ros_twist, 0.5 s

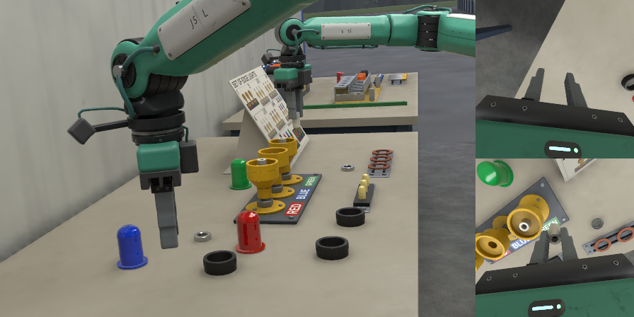R 608 -471 178, 0 0 -100, -38 -93 0, 19. L 603 405 182, 0 1 -100, 36 -93 -1, 34. Base. Camera 297 1076 442, 29 -93 -23, -96 -28 -8

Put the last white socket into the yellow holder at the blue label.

right_twist: {linear: {x: 0.029, y: 0.218, z: 0.022}, angular: {x: 0.00, y: 0.00, z: 0.00}}
right_gripper: {position: 0.016}
left_twist: {linear: {x: 0.000, y: 0.000, z: 0.000}, angular: {x: 0.00, y: 0.00, z: 0.00}}
left_gripper: {position: 0.034}
cmd_vel: {linear: {x: 0.000, y: 0.000}, angular: {z: 0.000}}
